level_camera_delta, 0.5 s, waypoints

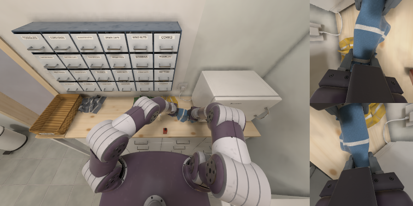R 278 703 446, 0 85 52, 26 -51 82, 43. L 163 708 486, 33 81 48, -24 56 -79, 48. Base. Head 0 52. Camera 825, 0 78 62, 100 0 0

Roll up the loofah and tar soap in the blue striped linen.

R499538460480500508497 L500539465480500507498 B500500500 E501500
